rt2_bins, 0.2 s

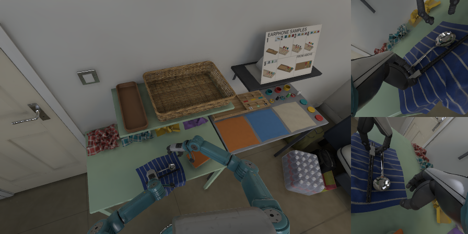R 565 -88 46, 2 3 -100, 57 82 4, 38, tips 15 20 124, 21 73 126, 4 74 126. L 460 80 15, 2 0 -100, -99 -14 -2, 12, tips 15 -34 124, 21 -60 125, 3 -61 125. Base. Camera 156 110 1095, 53 -23 -81, -32 -95 6

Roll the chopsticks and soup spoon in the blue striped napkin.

0 128 128 128 128 128 128 153 128 128 128 128 128 128 128 128 128 128 128 128 128 128 128 255 127 134 130 129 123 130 128 126 129 128 128 128
